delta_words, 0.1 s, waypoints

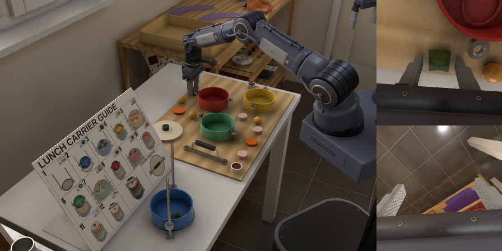R 711 640 1625, 0 100 0, -88 0 -48, 110. L 13 892 1523, 0 100 0, -43 0 -90, 50. Base. Camera 918, -1 58 82, 100 1 0

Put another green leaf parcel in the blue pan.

R near 1 tipaway 0 L down 3 near 1 tipaway 0 B500500500
